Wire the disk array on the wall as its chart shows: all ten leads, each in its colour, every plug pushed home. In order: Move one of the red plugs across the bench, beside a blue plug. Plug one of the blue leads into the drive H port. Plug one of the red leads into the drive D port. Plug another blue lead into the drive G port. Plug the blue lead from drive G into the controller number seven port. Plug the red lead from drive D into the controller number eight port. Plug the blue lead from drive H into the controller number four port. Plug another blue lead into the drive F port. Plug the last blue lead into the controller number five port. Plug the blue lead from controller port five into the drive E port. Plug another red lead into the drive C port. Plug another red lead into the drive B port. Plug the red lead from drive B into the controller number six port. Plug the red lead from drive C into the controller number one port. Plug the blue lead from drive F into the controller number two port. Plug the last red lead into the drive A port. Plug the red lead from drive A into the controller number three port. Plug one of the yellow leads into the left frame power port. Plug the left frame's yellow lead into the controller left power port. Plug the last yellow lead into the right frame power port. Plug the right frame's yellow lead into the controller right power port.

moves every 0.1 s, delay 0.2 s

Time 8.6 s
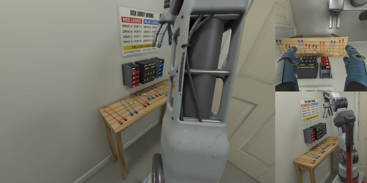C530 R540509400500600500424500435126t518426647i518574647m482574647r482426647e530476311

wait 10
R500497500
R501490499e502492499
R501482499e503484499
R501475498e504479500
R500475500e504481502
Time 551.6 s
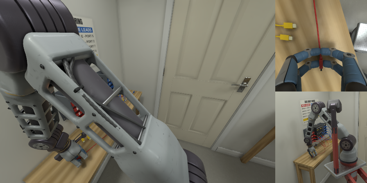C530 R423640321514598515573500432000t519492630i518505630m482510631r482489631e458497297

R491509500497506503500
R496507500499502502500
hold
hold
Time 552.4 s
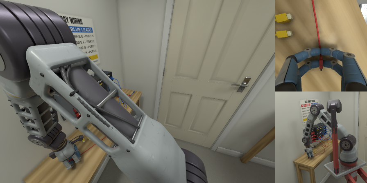C530 R417644321510599508562500422000t519493630i518504630m482509631r482489630e455500299

hold
Rt500514489i500478482m500476481r500525482
Rt500511491i500482485m500478484r500522485
Rt500505494i500489490m500484489r500516490
Rt500494499i500504498m500497497r500504497
Rt500487502i500516502m500507500r500495500
Rt500487502i500517503m500508500r500493500
Rt500492502i500512503m500508501r500492501
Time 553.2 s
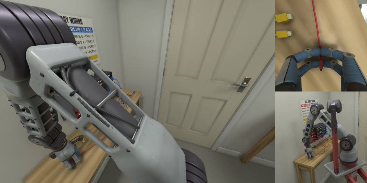C530 R417644321510599508563500422000t519490628i518505627m482510630r482489630e455500299

Ri500504501m500504501r500496501
Rt500501500m500501500r500499500
R500499500i500499500r500501500
R500495500499500501500
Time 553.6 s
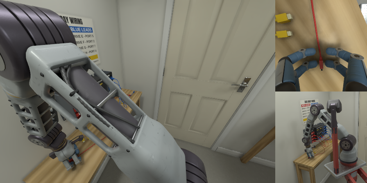C530 R417644321510599508563500422023t519480631i518519631m482518631r482482631e455500299

R501490500t500501500i500499500
R501487500498501502500
R500488500497500503500i500499500
R500493501497500503500t500501500i500499500
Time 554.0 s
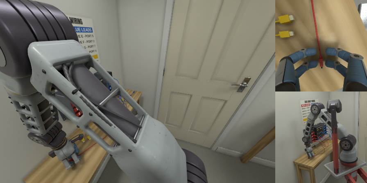C530 R417640320507600506562500422021t519482630i518518631m482518631r482483630e458498299

hold
R500500500
hold
hold
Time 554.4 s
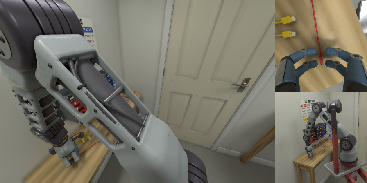C530 R417639321505600504562500422019t519483630i518518631m482518631r482483630e460496299

hold
R503501498505499503500t500503500i500497500m500496500r500503500
R506503495509498507500t500501500i500497499m500497499r500503499
R507502493510497508500t500507496i500488494m500489494r500511494
R506503495509497508500t500502500i500498500m500498500r500502500
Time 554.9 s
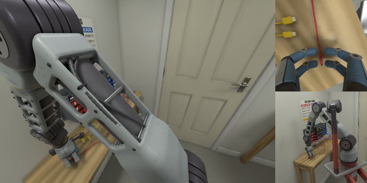C530 R418640320501599510563507423015t519484630i518516630m482515630r482485630e461495297

R505502495508497507500t500502499i500496499m500496499r500504499
R505502496507498506500t500497502i500503503m500503503r500497503
R504502495506498506500t500499501i500500501m500500501r500500501
R502505496504499504500t500500502i500502502m500502502r500498502
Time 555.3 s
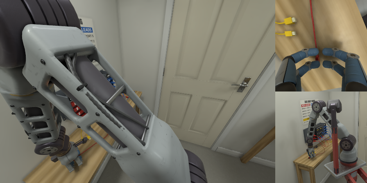C530 R420641318491597522565523427008t519487629i518511629m482511629r482489629e462493293

R501506498502499502500t500501501
R499505501
R498502502m500501500
R498501502501500501500r500499500
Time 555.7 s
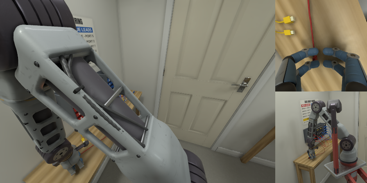C530 R420643317486596525565528429010t519487631i518512631m482512631r482488630e461494292

R498500502
R498500502
R498500503
R498500503
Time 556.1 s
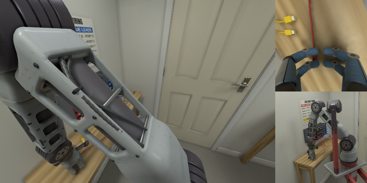C530 R419643318486595526565529430010t519487631i518512631m482513631r482487630e460494292

R498500502r500499501
R498500502
R498500502
R498500503500501500500
